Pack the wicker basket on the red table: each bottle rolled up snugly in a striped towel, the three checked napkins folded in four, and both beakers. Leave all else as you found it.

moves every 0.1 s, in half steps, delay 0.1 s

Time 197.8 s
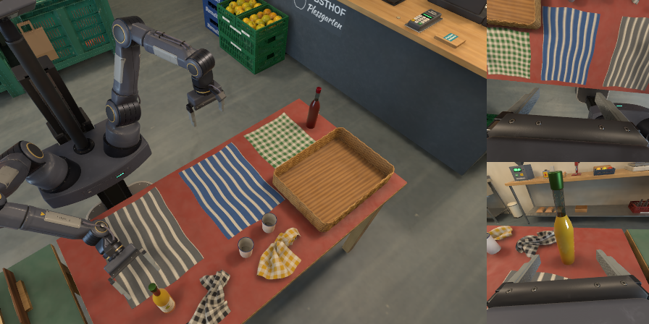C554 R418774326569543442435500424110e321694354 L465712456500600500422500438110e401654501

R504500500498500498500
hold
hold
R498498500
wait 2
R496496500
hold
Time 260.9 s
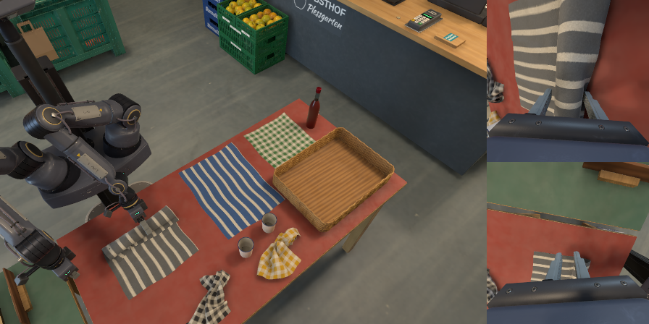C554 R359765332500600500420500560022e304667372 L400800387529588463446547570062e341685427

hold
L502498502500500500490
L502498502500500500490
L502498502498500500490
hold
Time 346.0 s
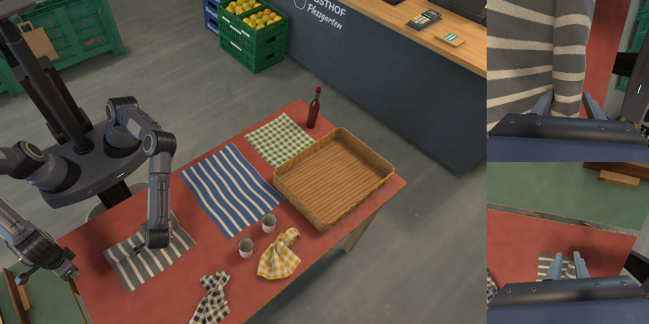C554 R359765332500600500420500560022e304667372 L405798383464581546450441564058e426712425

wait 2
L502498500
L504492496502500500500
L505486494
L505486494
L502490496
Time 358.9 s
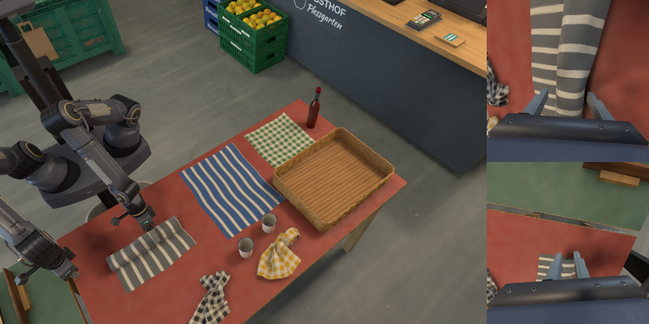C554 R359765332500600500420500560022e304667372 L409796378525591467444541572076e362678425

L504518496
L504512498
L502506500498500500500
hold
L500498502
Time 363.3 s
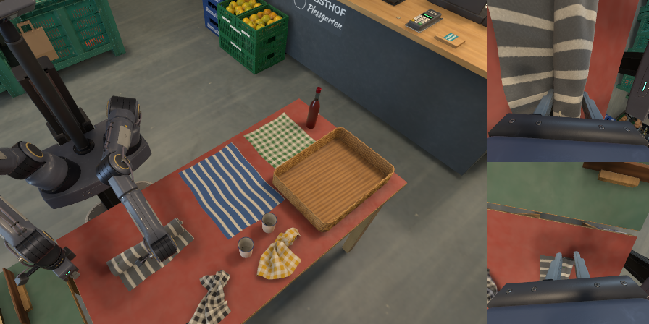C554 R359765332500600500420500560022e304667372 L412799375464581546450442564051e389720406

hold
hold
L500498502500500500510
L500498502500500500507
hold
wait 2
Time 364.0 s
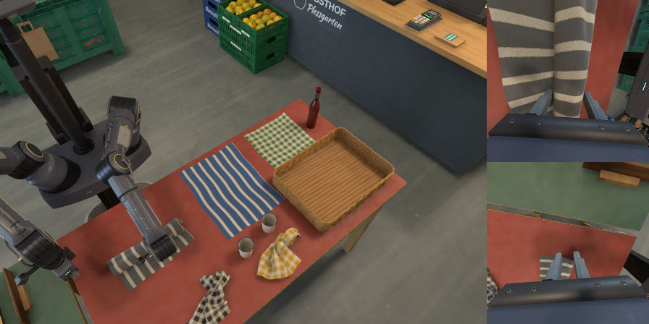C554 R359765332500600500420500560022e304667372 L412798375464581546450442564058e389720406

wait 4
L500496502
L502492500
L504488496
L507486495
L506486497
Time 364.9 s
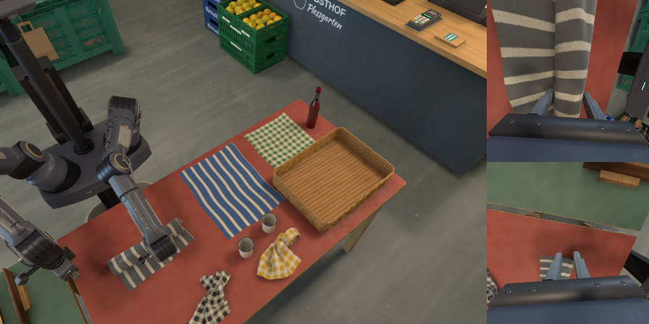C554 R359765332500600500420500560022e304667372 L412797374464581546450442564058e390720406

L504490498
hold
hold
L498498502494500495520
L498498502489500491500
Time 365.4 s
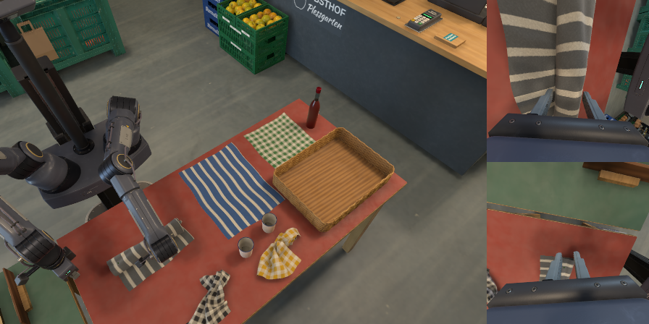C554 R359765332500600500420500560022e304667372 L413796373464582546450442564058e390719406

L498498504481500486500
L497500506476500481500
L498500504472500479500
L500500504472500479500
L499498506474500479500
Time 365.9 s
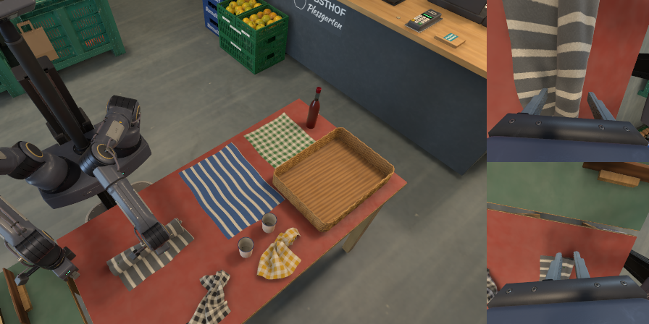C554 R359765332500600500420500560022e304667372 L412796374478594528442465574078e375705408

L498498504472500479500
L498496504472500479500
L500496504472500479500
L500496504474500479500
L500496504474500479500
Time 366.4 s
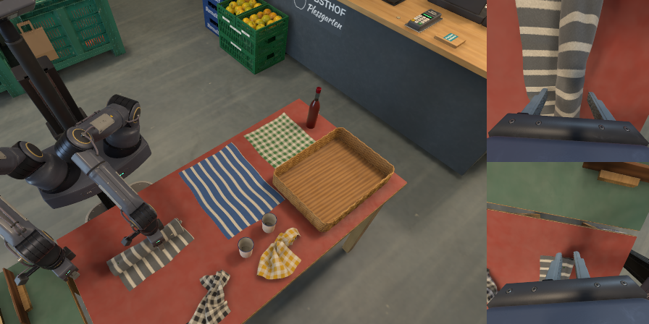C554 R359765332500600500420500560022e304667372 L412796374498600502438497579078e360694414

L498496504474500479500e469468527
L498494504474500479500
L498494504478500483500
L500496504485500488500
hold
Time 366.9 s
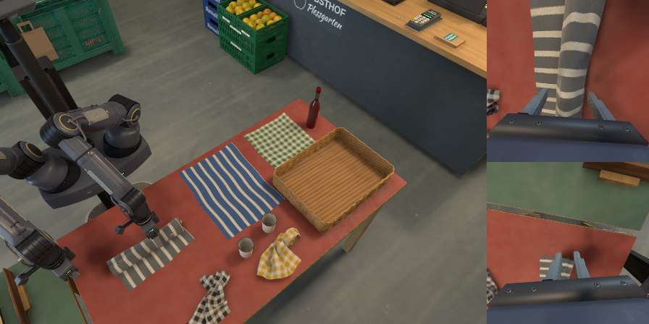C554 R359765332500600500420500560022e304668372 L412795375515597480440525576078e354686421

L502500502498500498500
hold
L500498504
L500498504498500500500
L500498502494500497500
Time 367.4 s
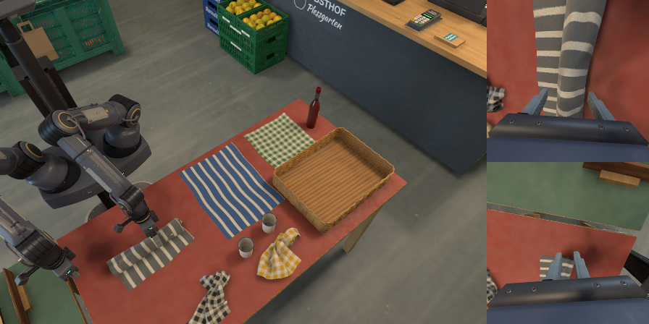C554 R359765332500600500420500560022e304668372 L412795375517596479441528576078e354686421

L500500504489500493500
L498502504483502488500
L500504504483502488500
L504510502489500493500
L506516499
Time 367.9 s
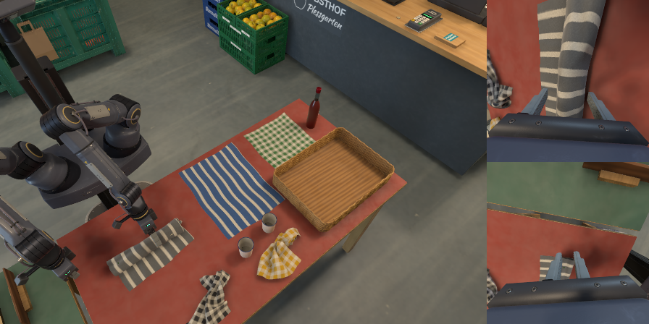C554 R359765332500600500420500560022e304668372 L411796375525591467444541572078e360680424

L504516496
L502512496500500498500
hold
hold
L502498502
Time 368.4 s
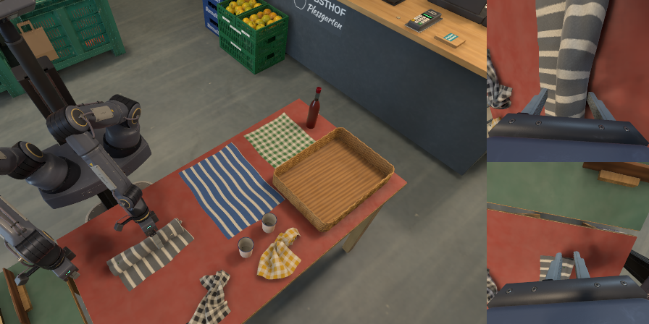C554 R359765332500600500420500560022e304668372 L412799374526591467445542572078e362682422

hold
hold
hold
L500498502500500500460
L500498502500500500460
L500500502500500500460
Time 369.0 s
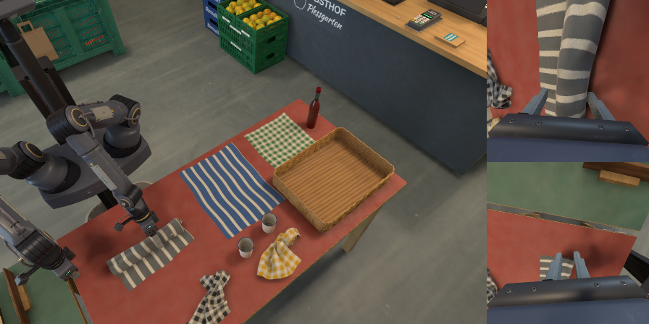C554 R359765332500600500420500560022e304668372 L413799374526591467445542572076e362682422

L500500502498500500460
L500498502498500500460
L502498502500500502490
L500498502500500500490
L500498502500500500490
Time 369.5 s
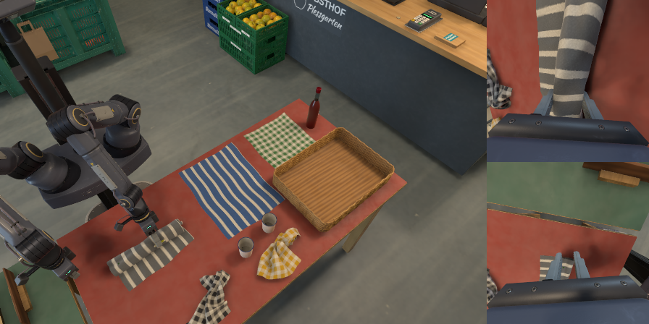C554 R359765332500600500420500560022e304668372 L413799374525591467444542572051e363682422

hold
hold
hold
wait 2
L500496500504500504500
L500492500509500509500
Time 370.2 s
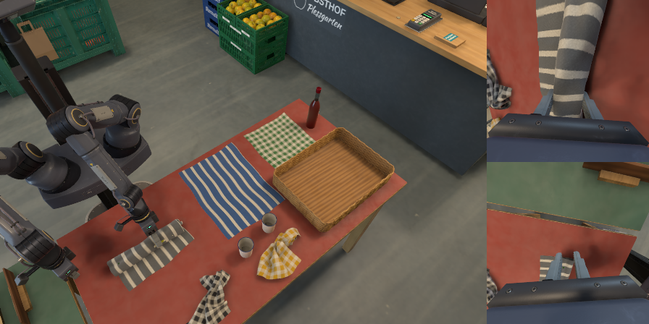C554 R359765332500600500420500560022e304668372 L412799374524592468444540572051e361683421

L500490500517500512500
L502490500521500514500
L502492500522500517500
L504494500522498519500
L504494500522498519500
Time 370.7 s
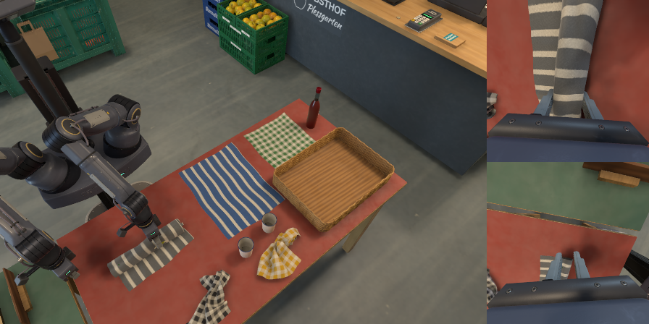C554 R359765332500600500420500560022e304668372 L413798373509599488439515578051e357691416

L502494500522500517500
L502490500522502517500
L502490500522500519500
L502494500522500519500
L502498500522500519500
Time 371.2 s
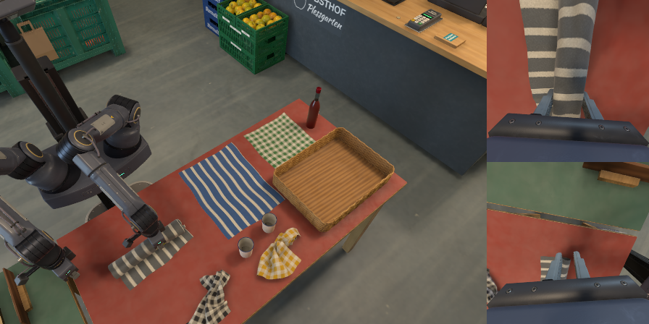C554 R359765332500600500420500560022e304668372 L413797373492599511439486578051e367699411

L500498500522500519500
L502498498522500519500
L500498498524500519500
L502498500522500519500
L502498500522500519500
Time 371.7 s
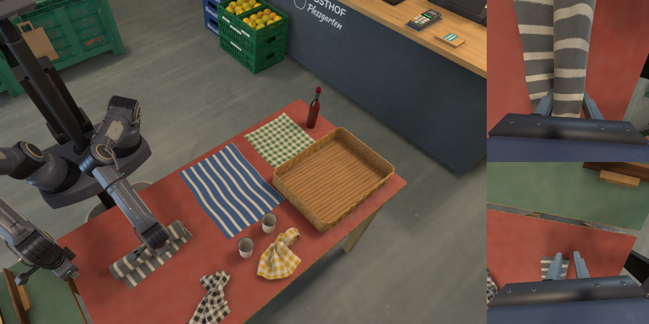C554 R359765332500600500420500560022e303668372 L414798372475591533444458572051e382712406

L502498500522500519500
L500498502518500516500
L500498502513500512500
hold
L500498504502500502500
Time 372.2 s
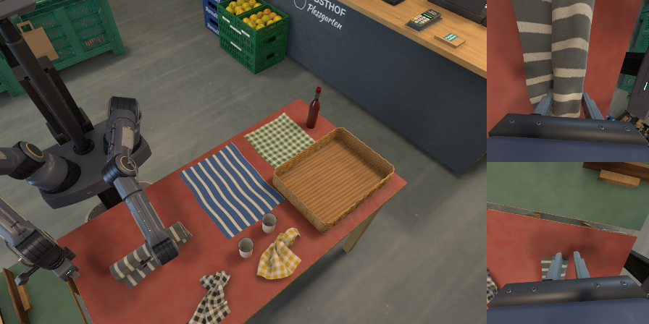C554 R359765332500600500420500560022e303668372 L414798372465581546450442564052e393723406

hold
hold
L500494502
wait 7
L500494502500500500510
L500498504500500500507
hold
hold
